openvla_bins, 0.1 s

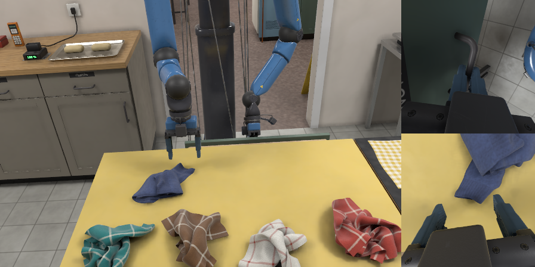R -52 65 1167, 7 92 38, -100 6 4, 80. L 221 82 1482, 5 100 -4, 4 3 100, 10. Base. Camera 1547, -7 -84 -54

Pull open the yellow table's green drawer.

128 128 128 128 128 128 217 128 126 131 131 128 128 18 128 128 128
